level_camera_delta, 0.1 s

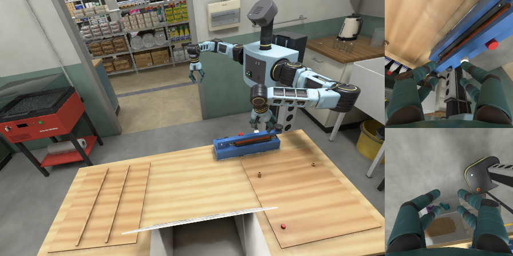R -44 578 1360, 0 100 0, 99 0 -17, 30, tips 19 -23 131, 19 23 131, -19 24 131, -19 -24 131. L 262 603 759, 23 94 27, -78 2 62, 43, tips 19 29 131, 19 -30 131, -19 -30 131, -19 30 131. Base. Camera 770, -9 60 80, 99 14 0

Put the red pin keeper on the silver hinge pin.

R500500500500500500499i500500500m500500500 L505504483494495505488t500495500i500505500m500505500r500495500 B500500500
